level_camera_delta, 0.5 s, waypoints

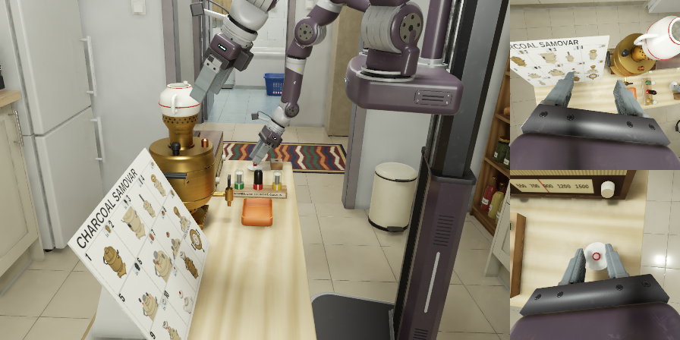R 13 561 1464, -53 84 -11, -22 0 98, 38. L -95 182 859, -48 86 16, 30 0 95, 74. Base. Camera 608, 1 38 92, 100 -2 0

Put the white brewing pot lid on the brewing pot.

R499515500500500500500 L500500500 B500500500
